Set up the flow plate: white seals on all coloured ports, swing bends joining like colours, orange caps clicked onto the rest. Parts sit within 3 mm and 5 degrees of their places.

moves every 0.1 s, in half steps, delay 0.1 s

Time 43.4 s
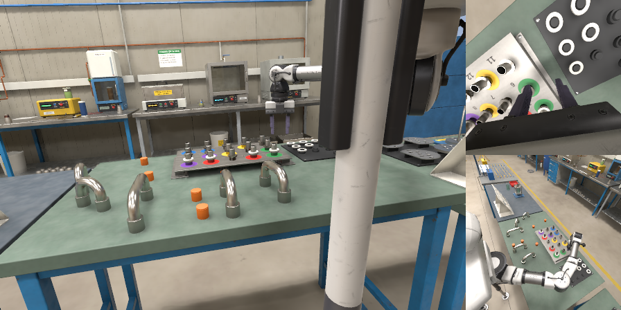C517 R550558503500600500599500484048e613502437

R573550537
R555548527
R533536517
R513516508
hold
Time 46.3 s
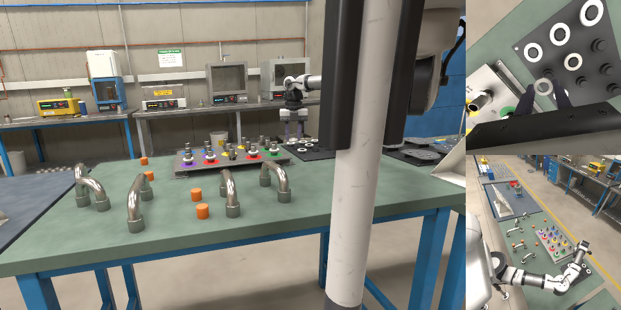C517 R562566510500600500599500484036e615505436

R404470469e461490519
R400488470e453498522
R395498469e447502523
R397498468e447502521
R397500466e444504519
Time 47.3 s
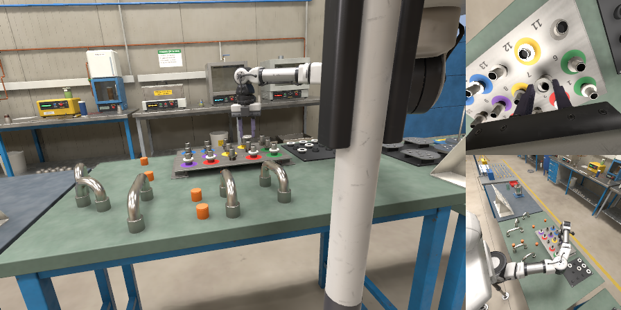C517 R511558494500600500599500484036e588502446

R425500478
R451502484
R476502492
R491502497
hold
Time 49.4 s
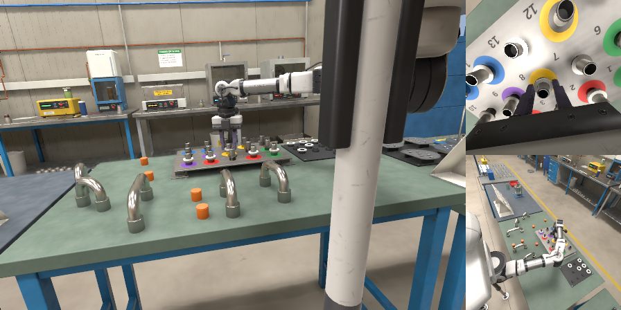C517 R495568489500600500599500484036e576506447

hold
hold
R500490500
R500474500
R500458500
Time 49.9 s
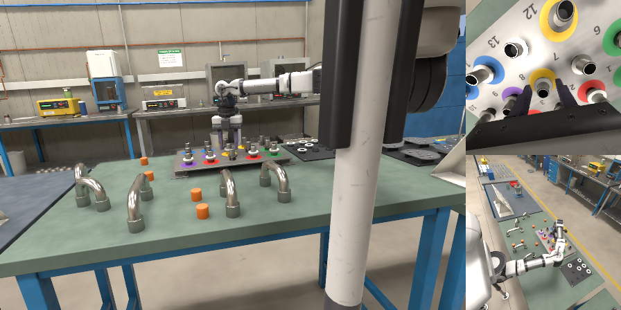C517 R495567489500600499599500484048e576506448

R502448500
R517456505
R540476512
R568494521
R592500527
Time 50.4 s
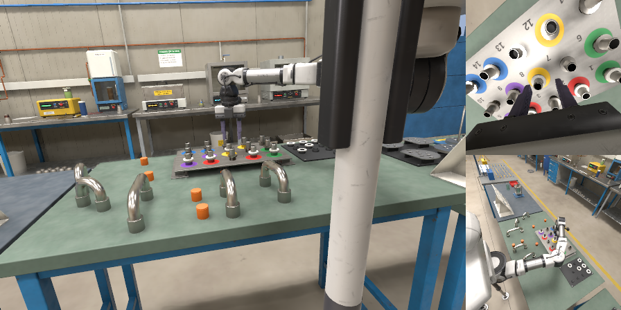C517 R500558491500600500599500484048e579501447

R604500529
R608500531
R608500531
R608500531
R608500531
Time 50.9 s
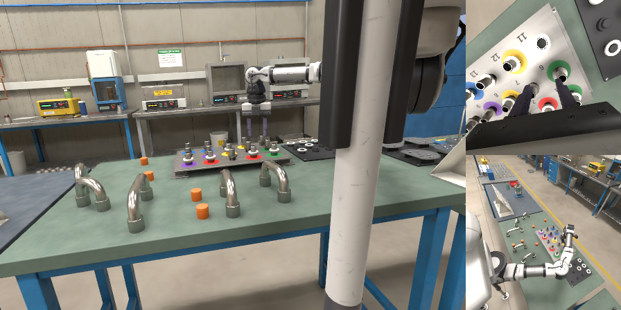C517 R527558498500600500599500484048e597501444

R608500531
R606500531e553508477
R606500531
R608502531
R608504531
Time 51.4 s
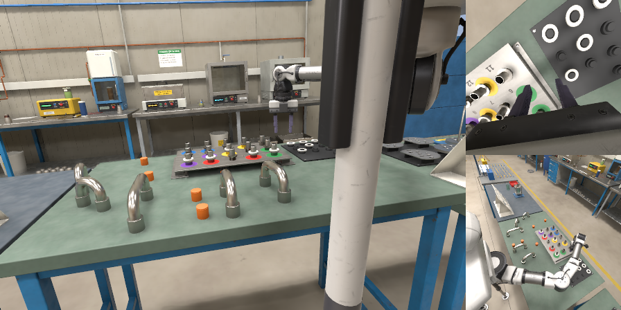C517 R554558507499600499599500484048e612502438

R602518528
R596540527
R581552523
R562550518
R538534510
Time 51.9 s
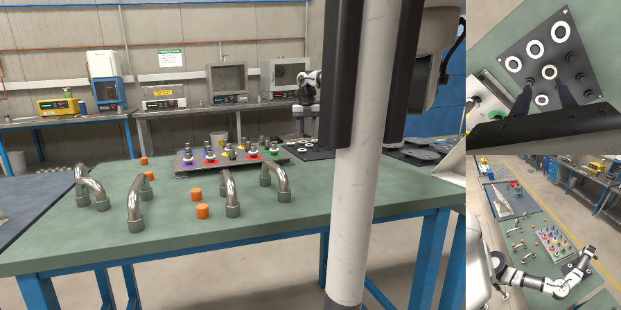C517 R578566513499600499599500484048e620505433

R517518503
hold
hold
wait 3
R498498500
hold
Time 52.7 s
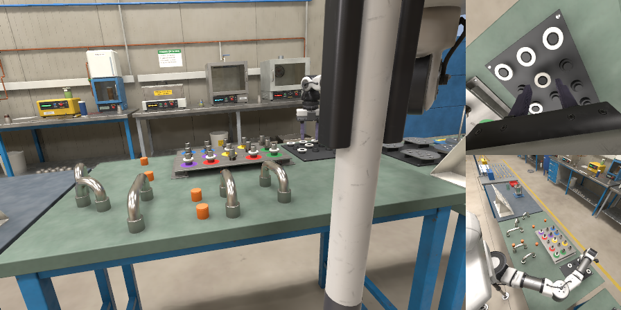C517 R582569514500600499599500484048e621508433

hold
hold
R500516502502500500500
R500530502
R500534500
R500526500
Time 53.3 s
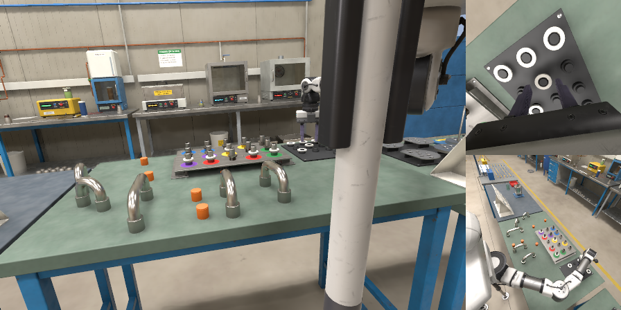C517 R581572514500600500599500484048e621509433

R500516500
R500510500
hold
hold
R500500500500500498477
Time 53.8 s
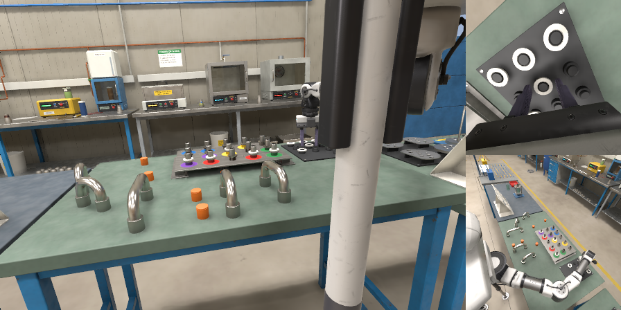C517 R581576514500600500599500484048e621511433

hold
hold
hold
R500496500
R498484500
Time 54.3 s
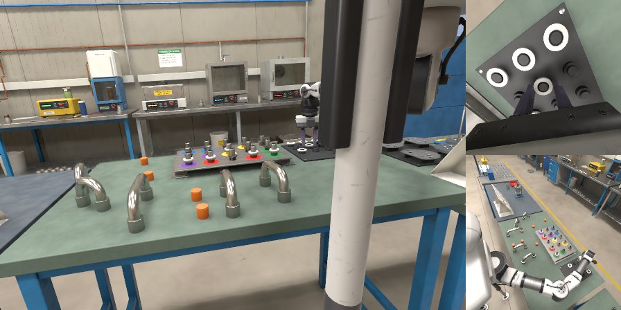C517 R581576514501600500599499484036e620511433

R491468497
R472446490
R452432482
R433432473500500500500
R420444469
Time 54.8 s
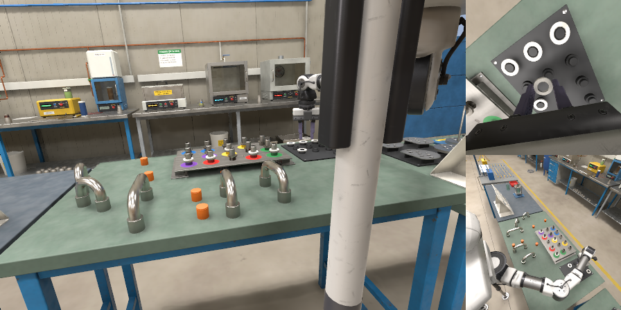C517 R576566513501600500599499484036e620506433

R409466466
R403484463
R402496461
R403500463
R405500465e462508518
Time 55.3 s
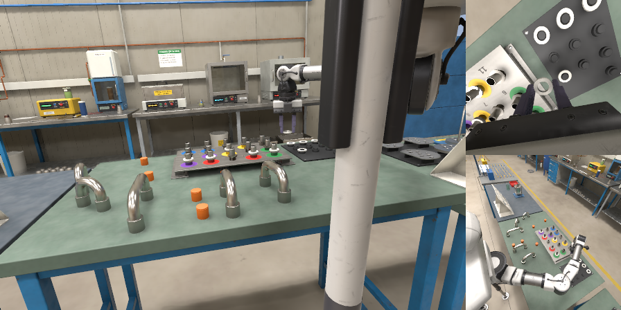C517 R553558504501600500599499484036e614501436

R411500466
R435502474
R461504484
R483504493
hold
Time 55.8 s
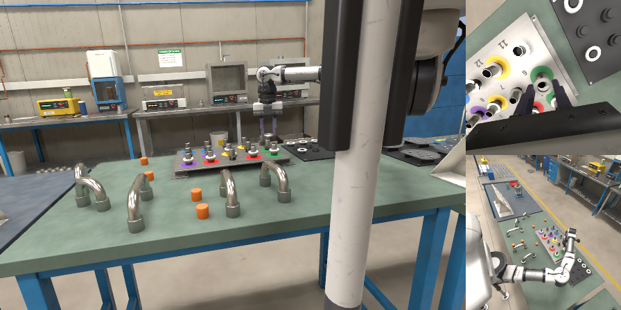C517 R535558496501600500599499484036e606502440

hold
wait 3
R502500502
hold
hold
hold
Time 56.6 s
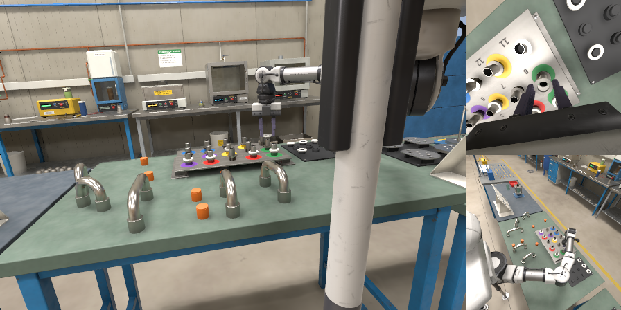C517 R534559496501600500599499484036e606502441

R500510498500500502500
R499518496
R500522498
R500522500
R500528500
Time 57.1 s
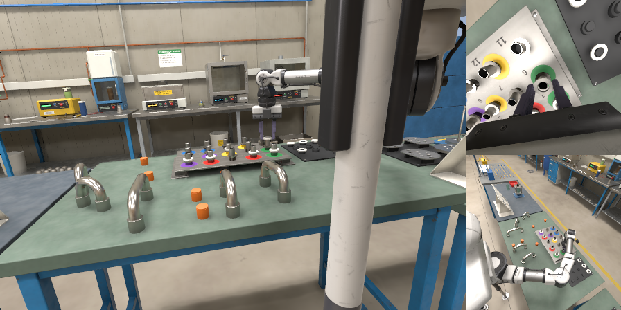C517 R534562496500600500599500484036e607503440

R500534500
R500528500
R500518500
R500508500
hold
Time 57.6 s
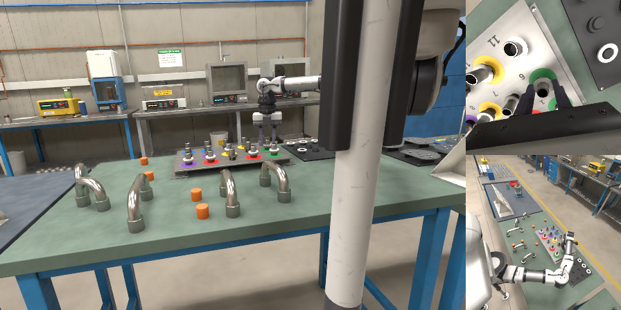C517 R534568496500600500599500484036e607507440

hold
R500502500500500500512
hold
hold
hold
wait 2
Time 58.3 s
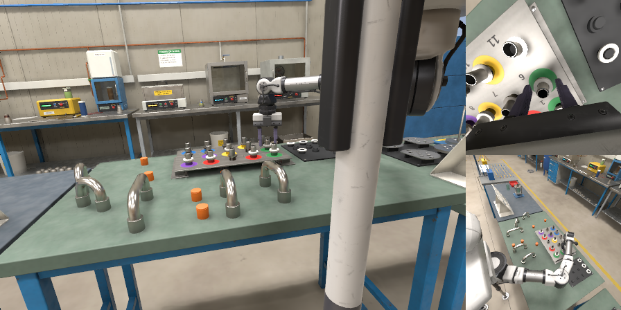C517 R534569496500600500599500484048e607507440

R500490500
R500472500
R500456500
R502448500
R518460509500502500500
R540478524500504500500
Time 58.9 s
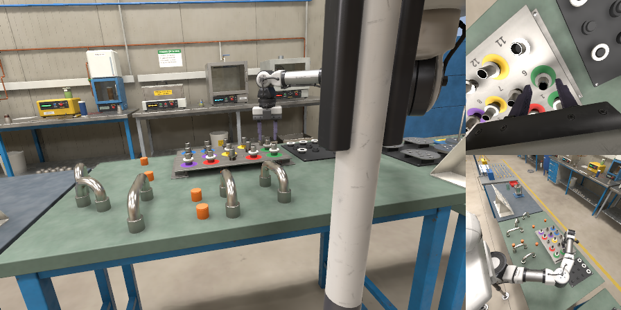C517 R534561496500600501599500484048e607503440

R567494540500508500500
R585500551500510500500
R595502557500510500500
R599502559500510500500
R599500559500510500500
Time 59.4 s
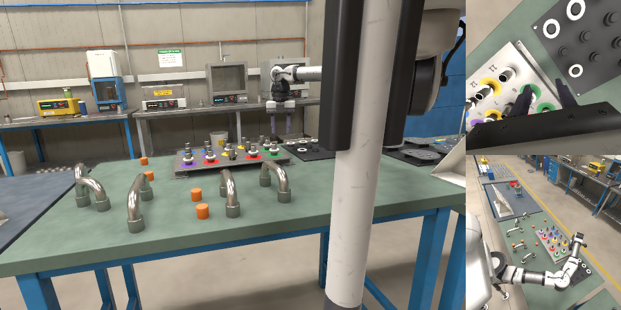C517 R551558506499600500597501478048e612502438

R599500559500510500500
R599500557500510498500
R597504557500510498500
R592516556502508500500
R588538552502508500500
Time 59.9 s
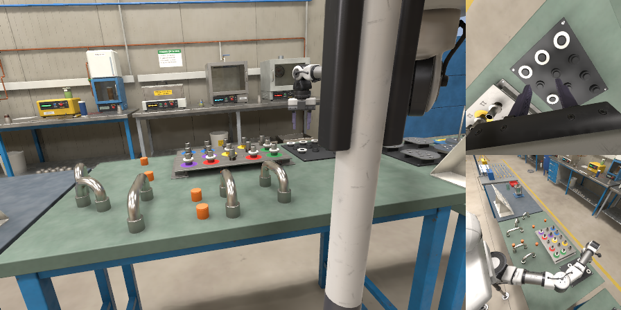C517 R576559521500600500595500469048e612502438

R574552544500508500500
R554554534
R532538521502504498500
R514518510
hold
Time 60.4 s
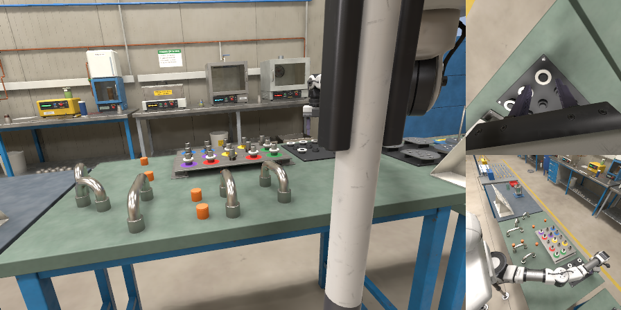C517 R593569531499600500593500464048e604508441

hold
hold
hold
R498514502
R499528506
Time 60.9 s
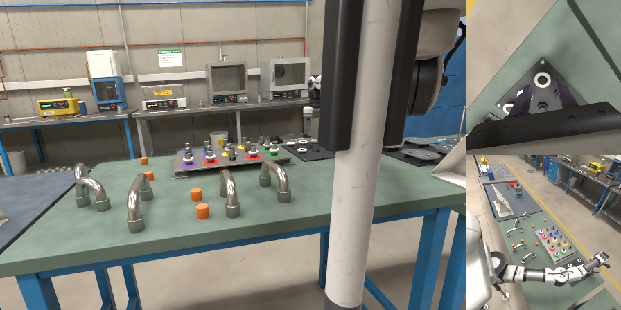C517 R594570532500600500593500464048e604508441

R499532504
R500524502
R500516500
R500510500
hold
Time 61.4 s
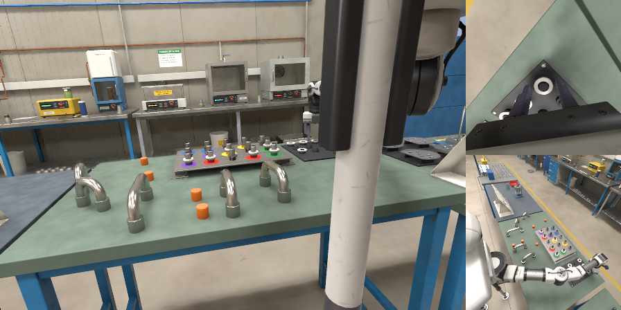C517 R593576532500600500593500464048e602511442

hold
R500500500498500500477
hold
hold
hold
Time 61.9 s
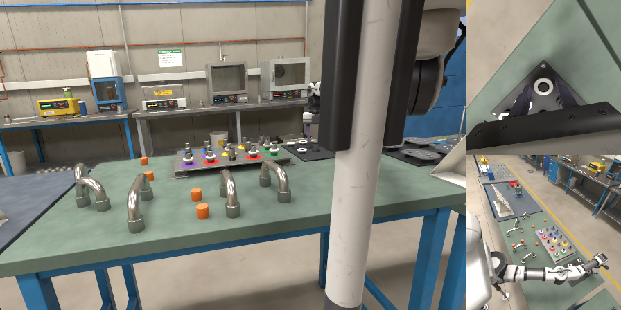C517 R593576532500600499593500464048e601511442

hold
hold
hold
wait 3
R500496500
R498482498
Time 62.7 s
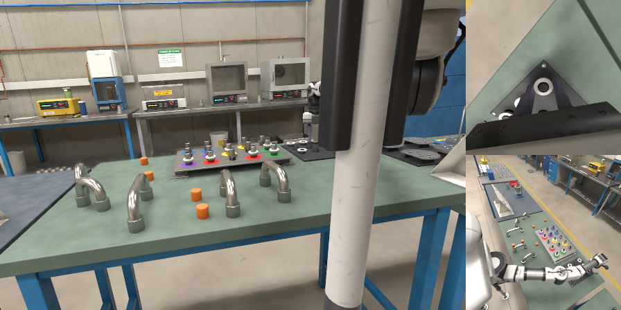C517 R593576532500600500593500464036e601511442

R489462496
R467440487
R446428479
R424432470
R411448464
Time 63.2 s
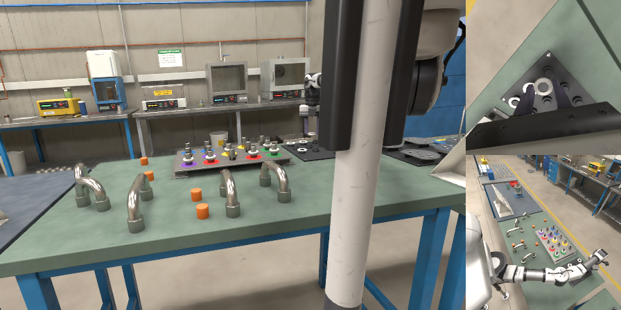C517 R587565530500600500593500464036e605506441

R400470462
R396488462
R394500461
R394502459
R394500459
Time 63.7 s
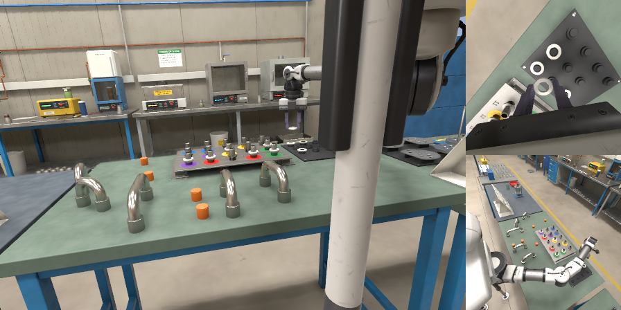C517 R563558520500600500593500463036e606501441

R396500458e471506511
R394500459
R396500460
R394498461
R394500459
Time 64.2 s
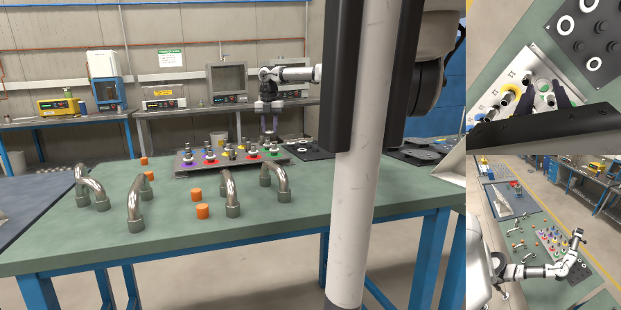C517 R536558510500600500593500463036e598502443

R394500459
R396500458
R394500459
R394500459
R394500461
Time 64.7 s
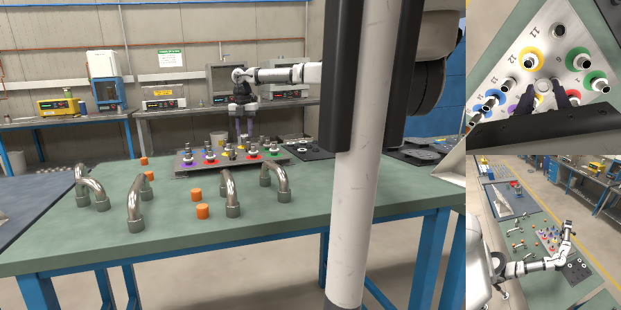C517 R509558499500600500593500463036e583501447

R396500460
R396500460
R402500461
R424502470
R448504480
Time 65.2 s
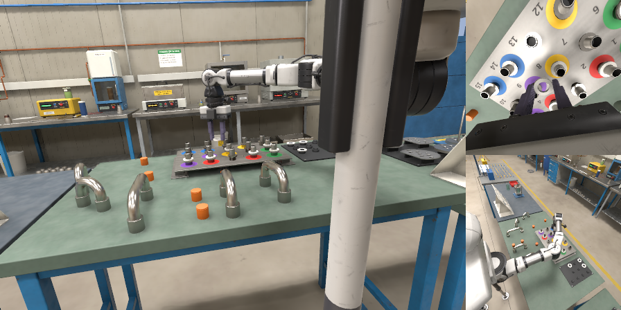C517 R482558489500600499593500464036e562501447

R474504490
hold
hold
hold
R502508500
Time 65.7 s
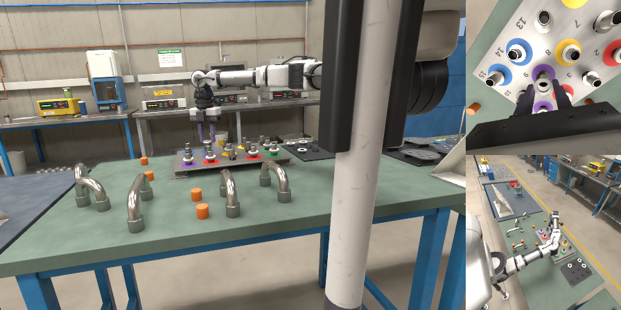C517 R475559486500600500593500463036e557501446

R502516498502500500500
R502522500
R500524500
R500528502
R500532500
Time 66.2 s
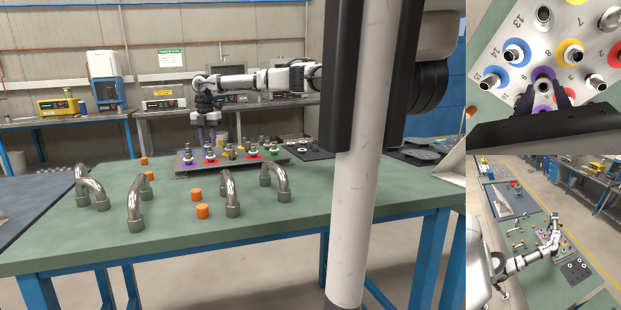C517 R475563485500600500593500464036e557503446

R500528500
R500520500
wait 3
R500500500500500500512
hold
hold
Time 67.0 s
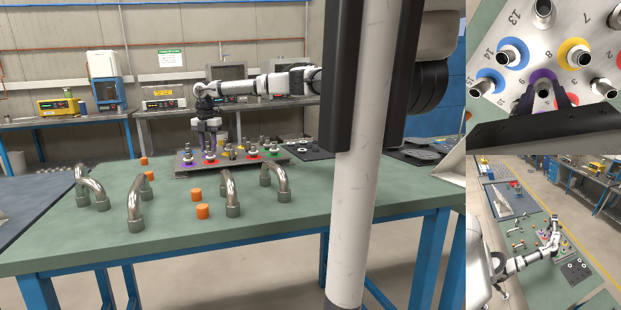C517 R475568486500600501593500464036e557506447

hold
hold
hold
R500492500
R500476500
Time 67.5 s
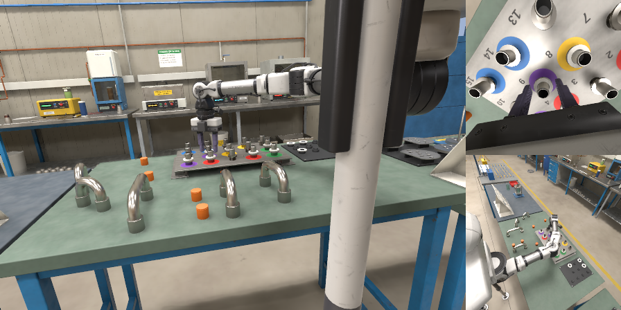C517 R475568486500600501593500464048e557506447

R502458500
R502448500
R515456506
R537476516
R565496528
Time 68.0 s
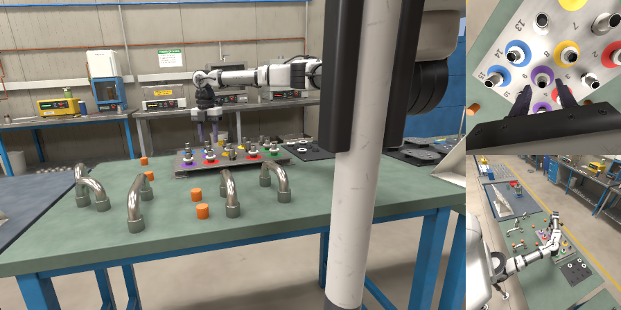C517 R477558486500600501593500463048e558501447

R587500536e568510507
R600500542e578508503
R603500544
R603502544
R603500544
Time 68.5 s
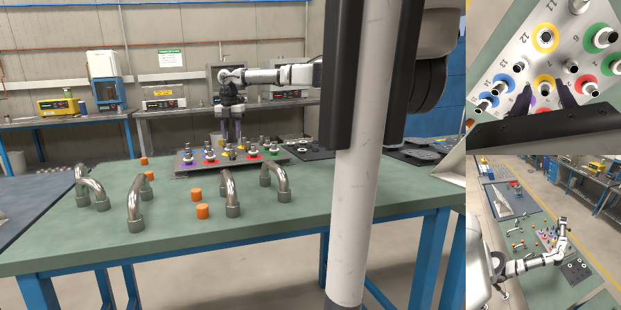C517 R500558496500600501593500464048e575502447

R604500542
R602500542
R602500542
R603500544
R605500544
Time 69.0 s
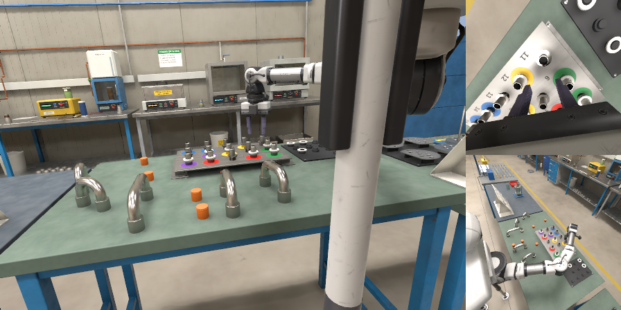C517 R527558507500600500593500464048e592502445

R602500542
R602500542
R602500542
R605502544
R602506542
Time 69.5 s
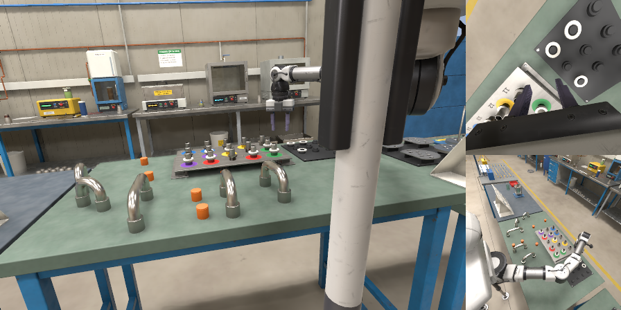C517 R553558518500600500593500464048e602502442

R598518541
R589538538
R576552532
R557552525
R535536515
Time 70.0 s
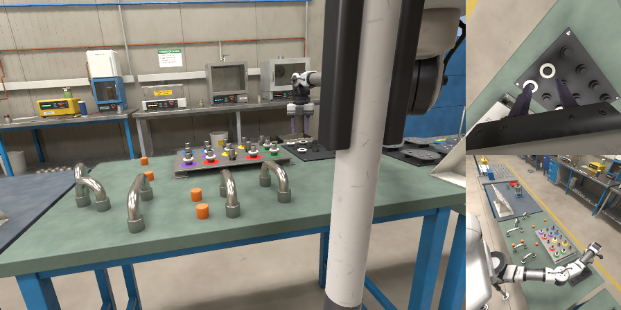C517 R576566528500600500593500464048e604505441

R513516506
R504504501
hold
hold
R498514502
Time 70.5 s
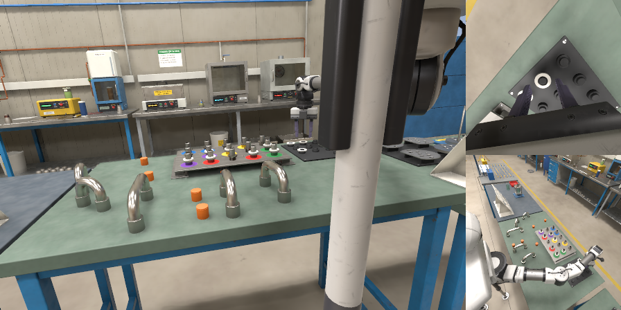C517 R579570529500600500593500464048e603508442

R498526502
R498530500
R500524500
R500516500
R500510500
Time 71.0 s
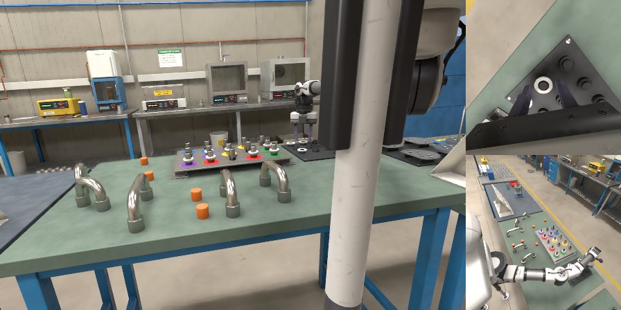C517 R579575530500600500593500464048e603510442

R500504500
hold
R500500500500500500477
hold
R500500500
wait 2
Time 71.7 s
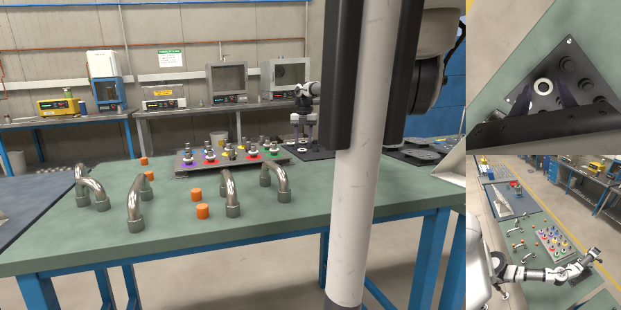C517 R579576530500600500593500464047e602511442

hold
R500496500
R496482499
R488462498
R464440492
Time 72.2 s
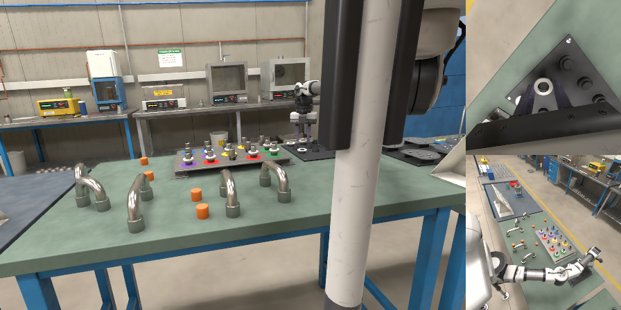C517 R578574529500600500593500464036e603510442

R441426485
R417432479
R405448475
R394472473
R390490474
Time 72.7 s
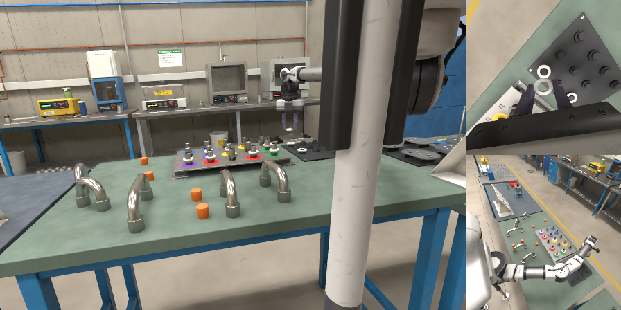C517 R560558525500600501593500463036e600502443

R388500472
R388502472
R388500472
R388500472
R390500474
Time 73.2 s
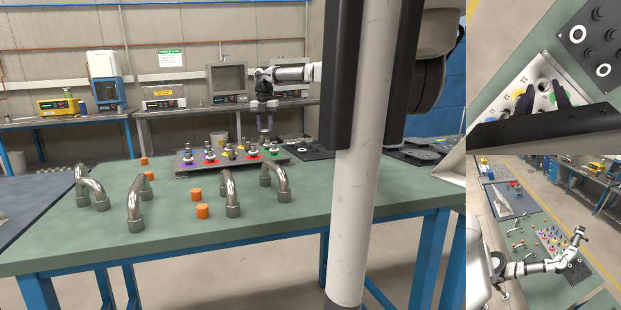C517 R531558517500600500593500464036e589501446

R396500475
R422502481
R451504488
R479504495
hold
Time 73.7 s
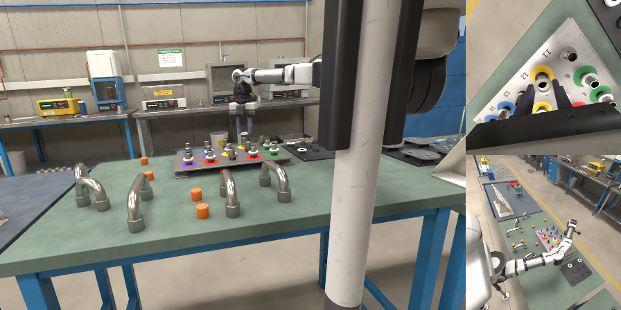C517 R511558512500600500593500464036e575501447

R500500500
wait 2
R500508500
R500516500
R500522500
R500522502
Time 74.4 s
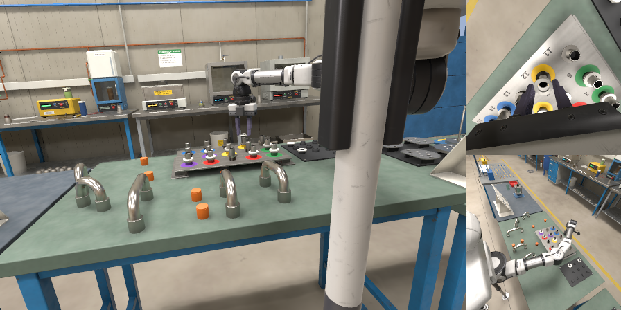C517 R511560512500600500593500464036e575502447

R500528500
R500532500
R500528500
R500518500
R500508500
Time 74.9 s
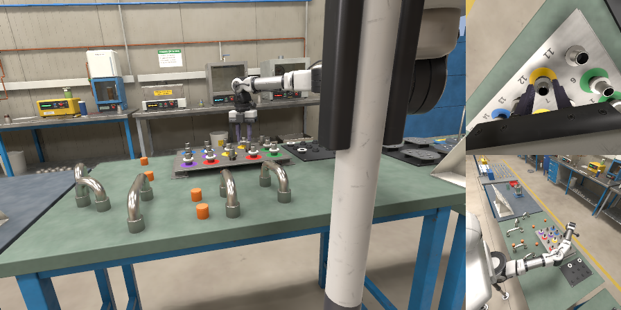C517 R511567512500600500593500464036e575506448

hold
hold
hold
R500500500500500500512
hold
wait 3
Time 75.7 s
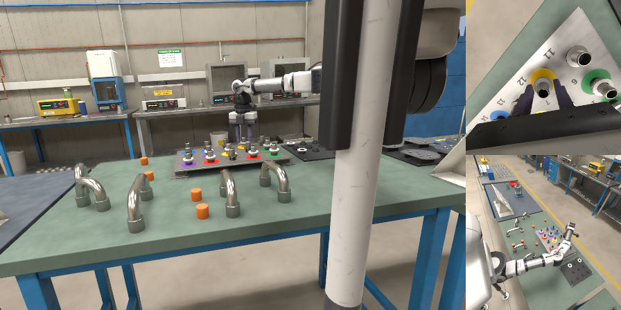C517 R511568512500600501593500464047e575506448

hold
R500492500
R500476500
R500458500e500488500
R502448500
R517458503
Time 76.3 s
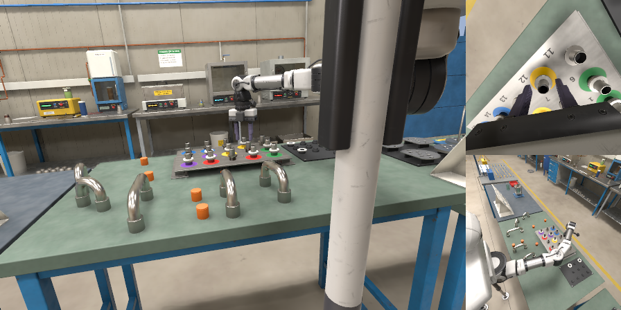C517 R511564512500600501593500464048e575504448

R540478512
R568494517
R589500524
R602500528
R606500529
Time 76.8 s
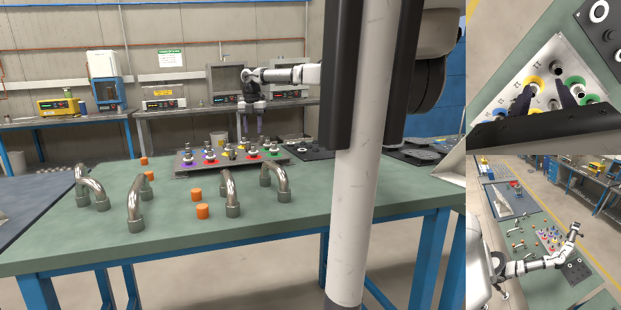C517 R523558516500600501593500464048e583502447

R608502529
R608504529
R602518528
R595540525
R581552521
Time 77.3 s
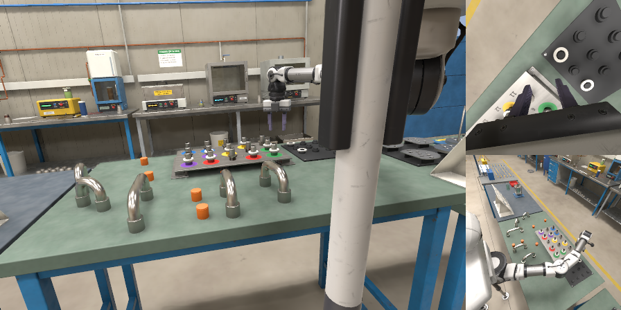C517 R551559523500600500593500464048e596503444

R561550516
R536534510
R515518504
hold
R500500500
